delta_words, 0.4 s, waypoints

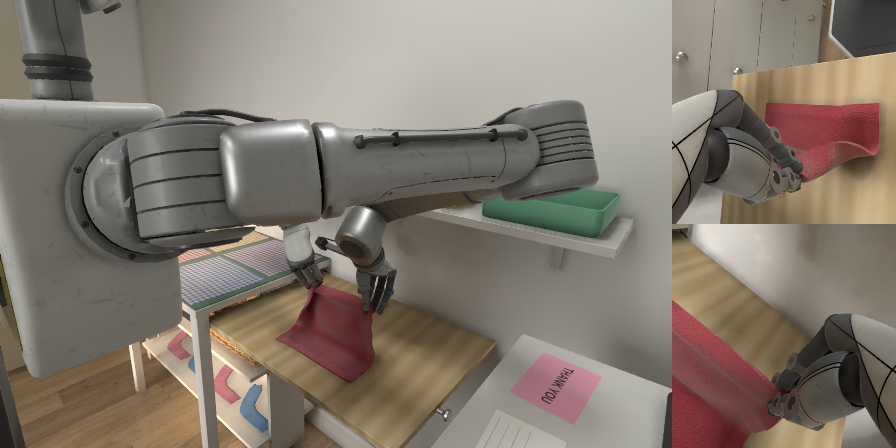R 84 422 775, -6 100 4, 55 0 83, 0, tips 18 45 135, 26 56 136, 8 54 137, -11 52 132. L -56 422 899, 35 87 35, -17 -31 94, 0, tips 18 -45 135, 26 -58 137, 4 -53 135, -11 -51 131. Base. Camera 1299, 1 29 96, 100 -2 0

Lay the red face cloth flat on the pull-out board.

R right 65 down 87 away 65 tipaway 0 open 1t506540477i492474488m497486492r500501500 L right 62 down 88 away 66 tipnear 1 ccw 12 tipright 8t506459476i493526487m501510494r500500500 B500500500
